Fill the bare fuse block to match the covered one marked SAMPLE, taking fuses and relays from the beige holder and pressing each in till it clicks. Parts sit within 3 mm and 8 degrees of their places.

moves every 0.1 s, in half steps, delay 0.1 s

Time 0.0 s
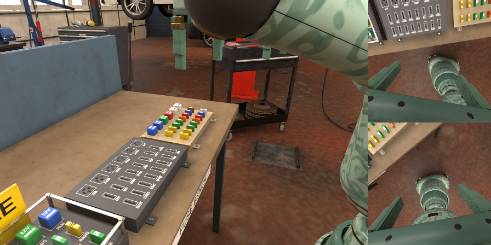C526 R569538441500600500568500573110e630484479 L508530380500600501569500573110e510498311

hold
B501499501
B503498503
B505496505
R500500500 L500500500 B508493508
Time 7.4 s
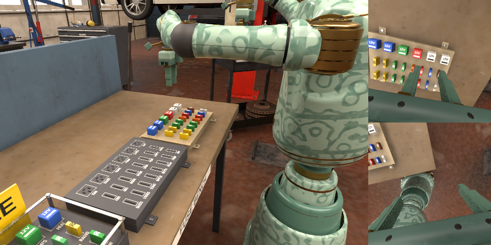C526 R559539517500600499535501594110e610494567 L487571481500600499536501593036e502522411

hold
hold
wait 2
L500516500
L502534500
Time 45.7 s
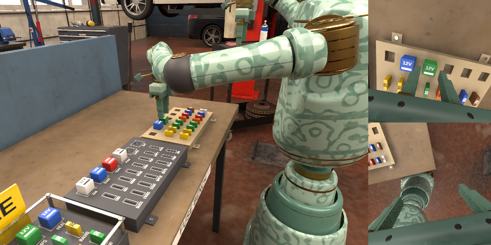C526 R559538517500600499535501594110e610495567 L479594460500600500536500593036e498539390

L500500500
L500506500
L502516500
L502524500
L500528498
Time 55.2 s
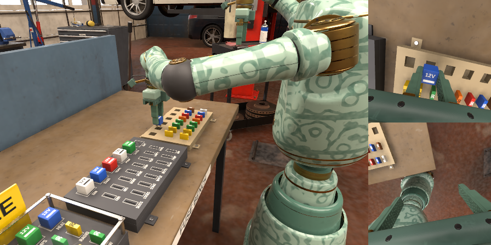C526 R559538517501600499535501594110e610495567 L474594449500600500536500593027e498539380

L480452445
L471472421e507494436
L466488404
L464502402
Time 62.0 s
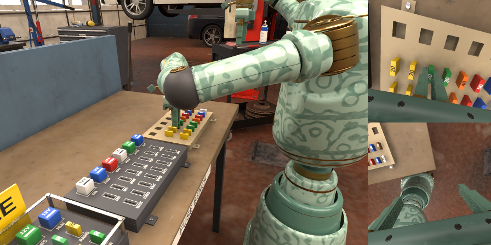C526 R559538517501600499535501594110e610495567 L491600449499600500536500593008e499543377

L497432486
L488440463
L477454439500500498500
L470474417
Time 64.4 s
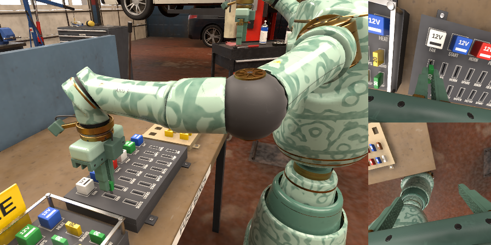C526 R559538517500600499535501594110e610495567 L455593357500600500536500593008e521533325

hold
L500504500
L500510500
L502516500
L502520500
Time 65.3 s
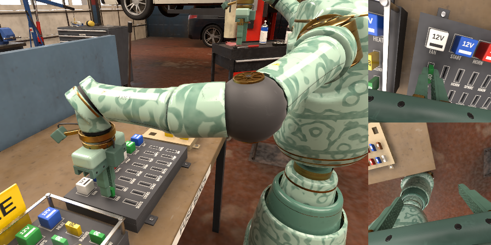C526 R559538517500600499535501594110e610495567 L455597357499600501536500593008e521534326

L502510500
L502502500
L502498500
L502496500
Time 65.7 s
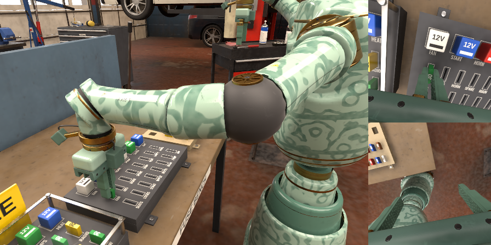C526 R559539517501600499535501594110e610495567 L455598357499600500535500594008e521535326

L502494500
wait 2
L502496500500500500510
L502498500500500500512
hold
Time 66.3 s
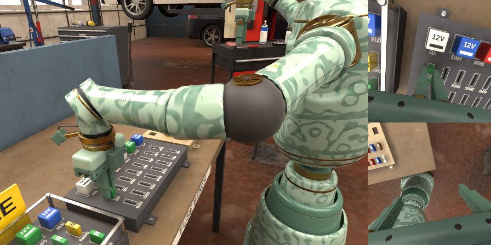C526 R559538517500600499535501594110e610495567 L455598357499600501535500593016e521535326

L500498500
L500484500
L502466502
L504454508
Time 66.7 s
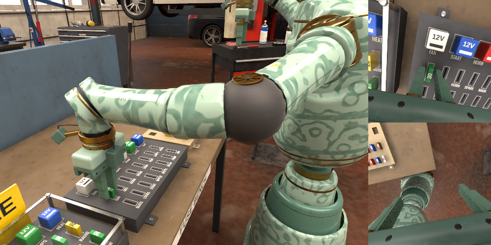C526 R559538517500600499535501594110e610495567 L455597357499600501535500594020e521534326

L507450520
L518462547
L529478573
L534490592
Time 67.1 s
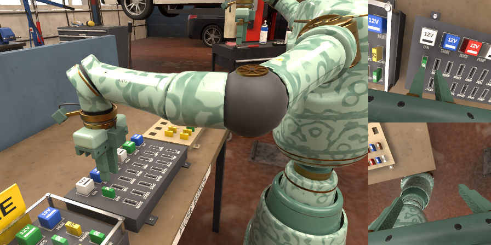C526 R559538517500600499535501594110e610495567 L457588360499600501535500594020e521532325

L538496602
L540500604
L540500604
L540498604
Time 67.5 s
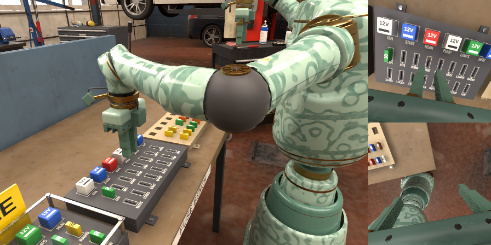C526 R559538517501600499535501594110e610495567 L465586383499600500535500594020e516533330

L540498604
L540500604
L540500604
L540498602
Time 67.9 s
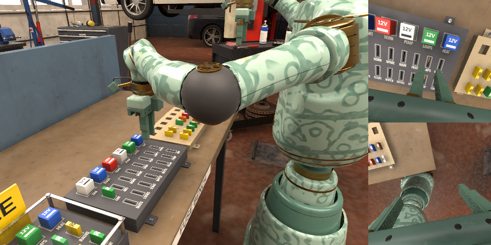C526 R559538517501600499535500594110e610495567 L473586402499600500535500594020e509534341

L540498602
L540498602
L540500604
L538498604
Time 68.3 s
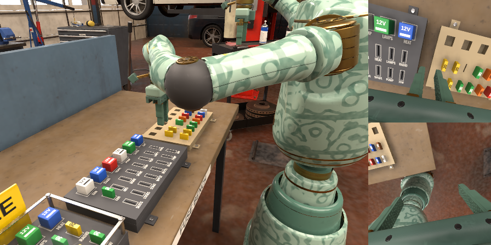C526 R559538517501600499535500594110e610495567 L482586427500600500535500594020e501534357

L538498602
L540500602
L540502602
L538508598
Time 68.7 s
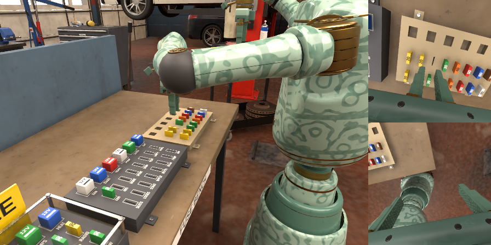C526 R559538517501600499535500594110e610495567 L491586449500600500535500594020e497533377

L534514590
L527526571
L518536549
L509536524e509532522
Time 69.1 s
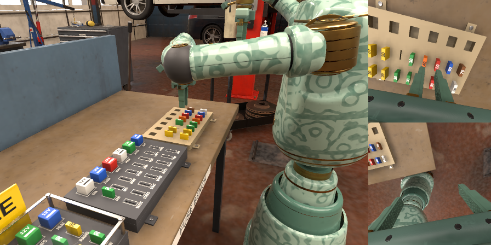C526 R559538517500600499535501594110e610495567 L498589468500600500535500594020e499534396

L504528506e506528504
L500516498
L500504498
hold
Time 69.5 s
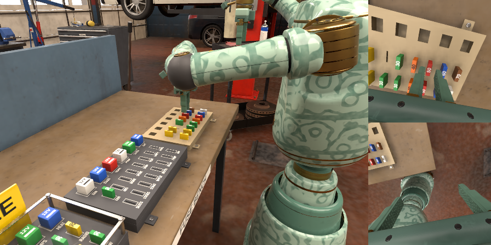C526 R559538517500600499535501594110e610495567 L499595471500600500536500593020e500539399

hold
L500508498
L500516498
L500522498
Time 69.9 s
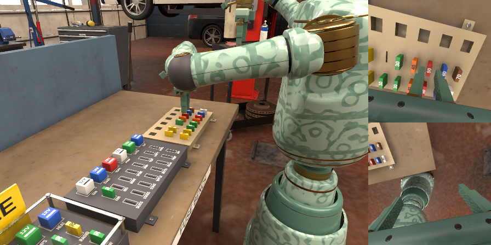C526 R559538517500600499535501594110e610495567 L499596471500600500536500593020e500540399

L502524500
L502520500
L502514500
hold
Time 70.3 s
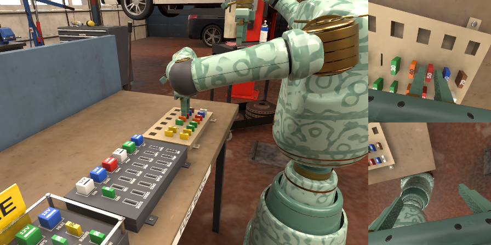C526 R559538517500600499535501594110e610495567 L499601471500600500535500594020e501543399

hold
L500498500500500500480
hold
hold
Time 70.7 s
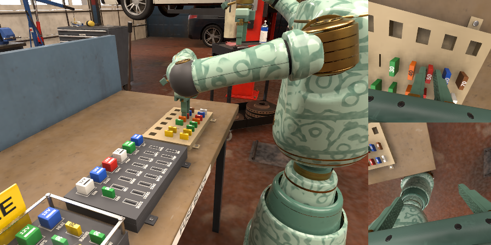C526 R559538517500600499535501594110e610495567 L499602471500600500535500594008e501544399

hold
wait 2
L500484498
L500466498
L500444496
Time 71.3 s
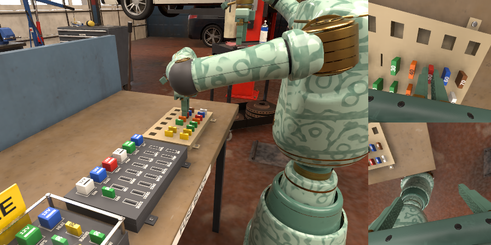C526 R559538517501600499535501594110e610495567 L499600471500600500535500594008e501543399

L496434490
L489438470
L482454449
L473472425
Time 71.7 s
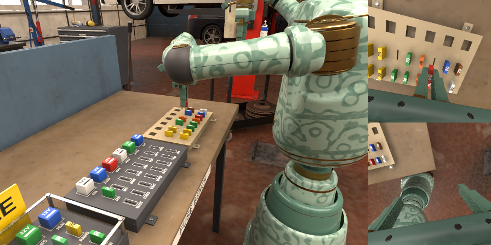C526 R559538517500600499535501594110e610495567 L498587467500600501536499593008e498534395

L466486408e494496414
L464496400e500506406
L464500398e508506406
L464500398e514504407
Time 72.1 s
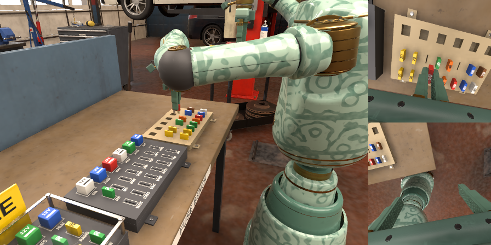C526 R559538517500600499535501594110e610495567 L490584448500600501536499593008e497533378

L464500398
L464502398
L462500400
L464500400
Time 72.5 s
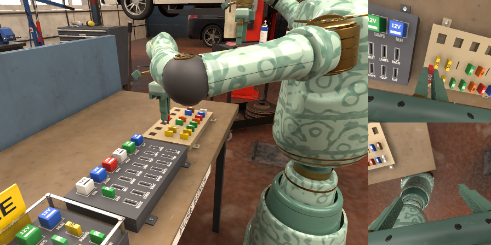C526 R559538517500600499535501594110e610495567 L483584429500600501536499593008e501533358

L464500398
L464498400
L464500400
L464500400
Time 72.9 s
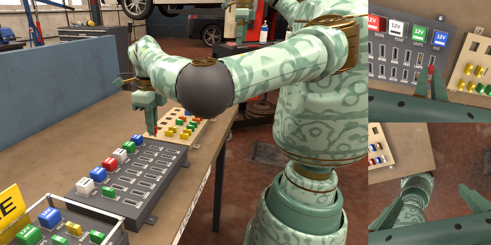C526 R559538517500600499535501594110e610495567 L474584405500600501536499593008e508532342

L462498400
L464500400
L464500400
L466504404
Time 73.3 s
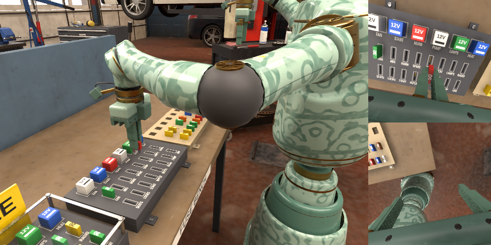C526 R559538517500600499535501594110e610495567 L466584383500600501536499593008e515531331

L468510413
L475522431
L482532451
L491532474
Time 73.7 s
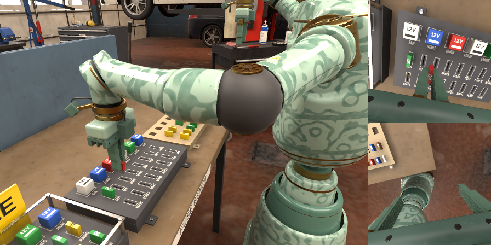C526 R559538517500600499535501594110e610495567 L460587368500600501536499593008e520531326

L497526488
L500514498
hold
hold
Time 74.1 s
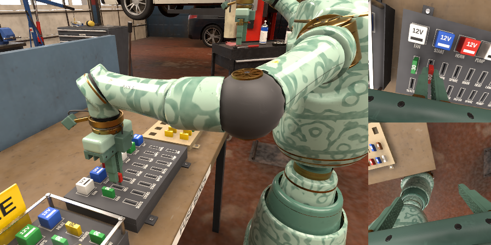C526 R559538517500600499535501594110e610495567 L459593364500600500536500593008e520533326

hold
L500504500
L500510500
L500516500
L500520500
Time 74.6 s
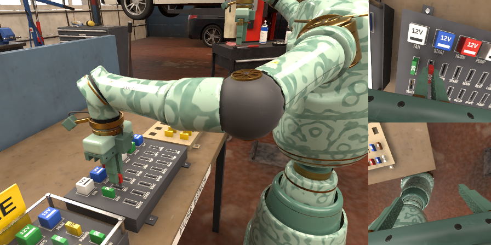C526 R559538517500600499535501594110e610495567 L459593364500600500535500593008e520534326

L502522500
L502524500
L502522500
L502520500
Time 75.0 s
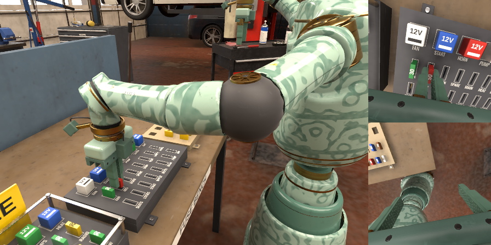C526 R559538517500600499535501594110e610495567 L458597364499600500535500594008e520535326

L502508500
L502502500
L502498500502500500500
L502494500
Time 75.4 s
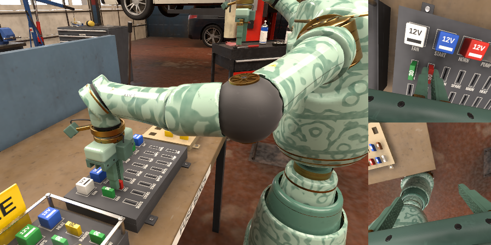C526 R559539517501600499535501594110e610495567 L458598364499600500535500594008e520535327

hold
hold
L502496500500500500510
L502498500500500500512
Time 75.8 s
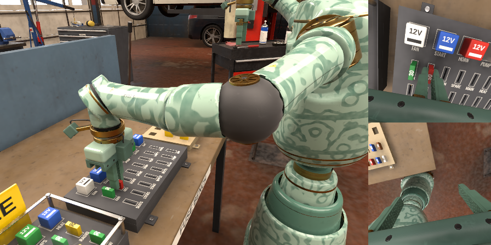C526 R559538517501600499535501594110e610495567 L458598364499600501536499593008e521535326

hold
L500498500
L500484500
L502466502
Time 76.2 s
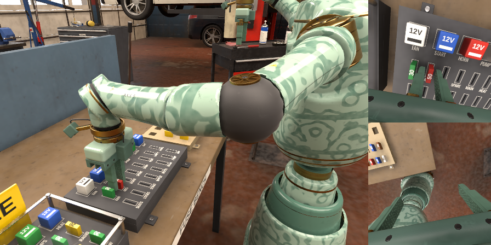C526 R559538517500600499535501594110e610495567 L458597364500600501535499593020e521535326

L504454506
L507452518
L516460545
L527476571
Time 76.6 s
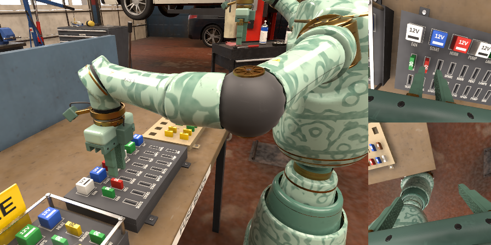C526 R559538517500600499535501594110e610495567 L459589366499600501536499593020e520532326

L534488590
L538496600
L540500604
L540500604
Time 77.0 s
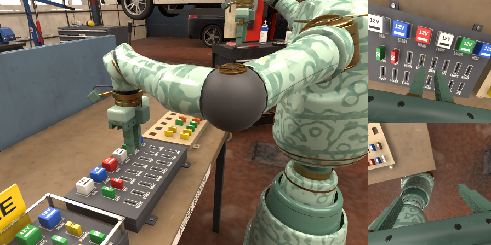C526 R559538517501600499535501594110e610495567 L466586384499600501535500593020e516532331

L540498604
L540498604
L540500604
L538502604
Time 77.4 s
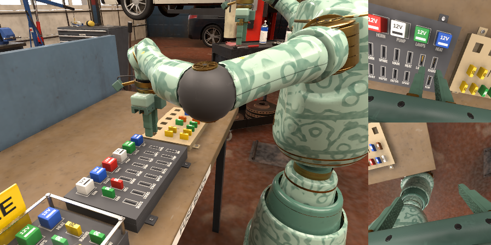C526 R559538517501600499535500594110e610495567 L476586409499600500535500594020e508534342

L536508598
L534514590
L529526571
L520536549500500500500
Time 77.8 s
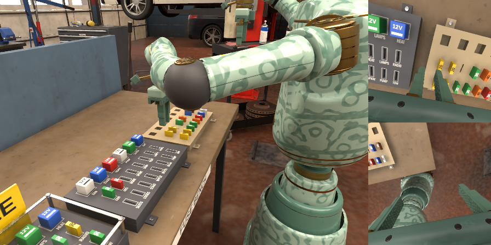C526 R559538517501600499535500594110e610495567 L483588429500600500535500594020e501535357

L511536522
L504528506
L502516500
hold
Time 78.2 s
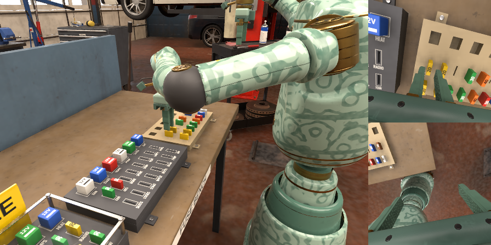C526 R559538517500600499535501594110e610495567 L485595434500600500535500594020e500539363

L500500500
hold
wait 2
L500506498
L502514498
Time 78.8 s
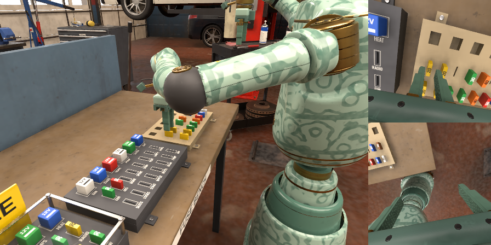C526 R559538517500600499535501594110e610495567 L485596434500600500535500594020e501540363

L502522498
L502524498
L500520500
L500512500
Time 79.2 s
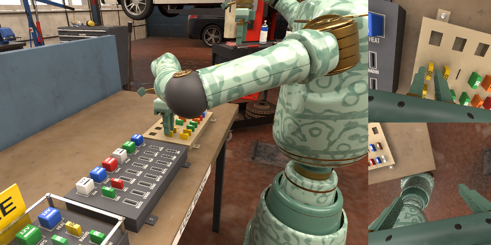C526 R559538517500600499535501594110e610495567 L485600434500600500535500594020e501542363

L500506500
hold
hold
L500498500500500500480
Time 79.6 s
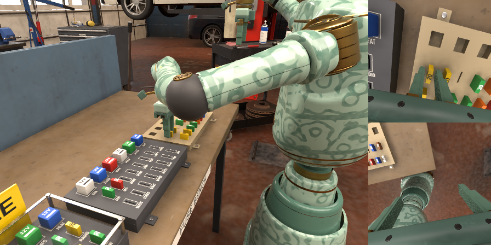C526 R559538517500600499535501594110e610495567 L485602434500600500535500594020e501543363

hold
hold
L502498498
hold
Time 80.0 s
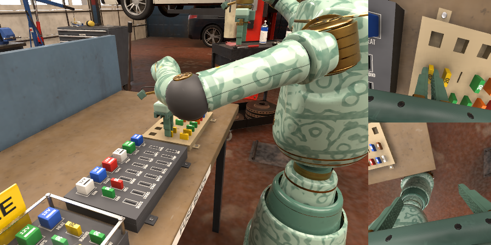C526 R559538517500600499535501594110e610495567 L485602434500600500535500594008e501543363

hold
hold
L500484500
L500466500
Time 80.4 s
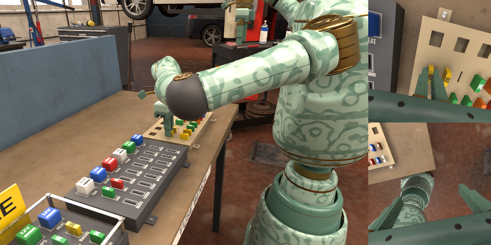C526 R559538517500600499535501594110e610495567 L485602434500600500535500594008e501543363

L500446498
L496436492
L489440474
L482452451
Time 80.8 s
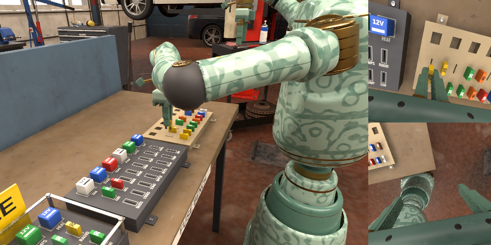C526 R559538517500600499535501594110e610495567 L484590432499600501535500593008e500537362

L475470429
L470484413
L466494402e531504431
L464498400
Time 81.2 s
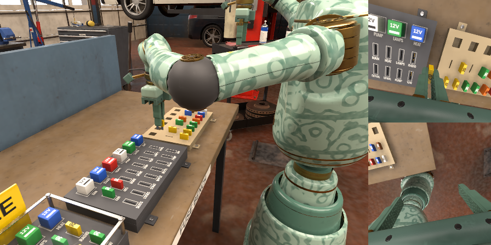C526 R559538517500600499535501594110e610495567 L479584419500600501535499593008e504532350

L464500402
L464500402
L464500402
L464500402
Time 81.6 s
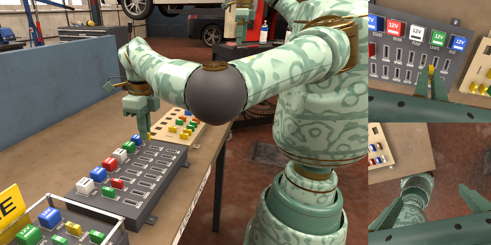C526 R559538517500600499535501594110e610495567 L470584395500600501535499593008e511533337

L466504408
L470510415
L477524433
L482532453
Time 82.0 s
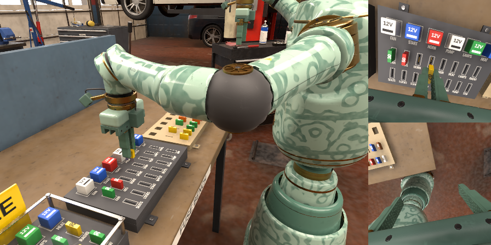C526 R559538517500600499535501594110e610495567 L463586376500600501535499594008e517532329

L491532474
L497526488500500500500
L500514498
hold
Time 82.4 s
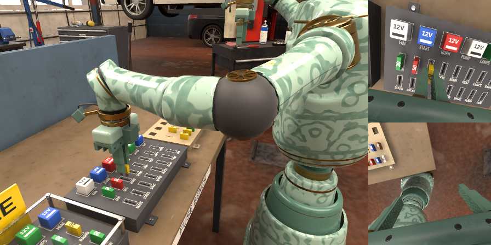C526 R559538517500600499535501594110e610495567 L461592371500600501535499593008e519534327

hold
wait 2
L502504500
L502510500
L502516500
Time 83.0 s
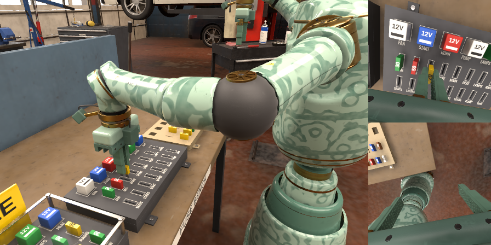C526 R559538517500600499535501594110e610495567 L461593371500600501535499594008e519534327

L500520500
L500522500
L502524500
L502522500
